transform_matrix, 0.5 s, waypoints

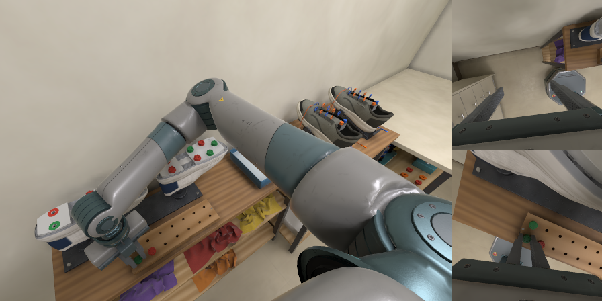R 434 57 24, 0 0 -100, 29 -96 0, 20. L 427 534 296, 0 0 -100, 0 -100 0, 128. Base. Head -33 44. Camera 124 -42 653, 60 -40 -69, -55 -83 0
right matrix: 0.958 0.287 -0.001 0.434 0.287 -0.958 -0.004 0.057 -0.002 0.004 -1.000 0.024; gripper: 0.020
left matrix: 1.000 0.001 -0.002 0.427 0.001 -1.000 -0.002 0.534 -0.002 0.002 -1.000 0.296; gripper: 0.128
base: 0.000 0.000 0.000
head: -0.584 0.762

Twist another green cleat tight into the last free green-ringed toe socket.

right matrix: 0.958 0.286 0.001 0.434 0.286 -0.958 -0.004 0.057 -0.001 0.004 -1.000 0.051; gripper: 0.000
left matrix: 1.000 0.001 -0.002 0.427 0.001 -1.000 -0.001 0.534 -0.002 0.001 -1.000 0.295
